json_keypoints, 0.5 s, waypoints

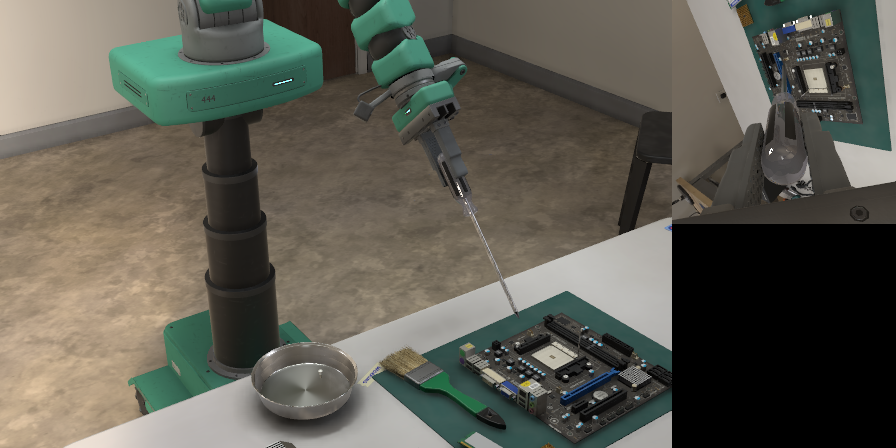R 770 14 269, 65 4 -76, -76 4 -65, 27. Camera 1759 -755 846, -77 44 -46, 52 85 -4
{"arm": {"points": [691.6, 8.6, 359.9, 787.7, 12.8, 284.3, 752.0, 14.7, 253.7]}}

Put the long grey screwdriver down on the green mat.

{"arm": {"points": [683.7, 4.5, 351.0, 772.3, 7.5, 269.5, 757.3, 10.3, 255.8]}}
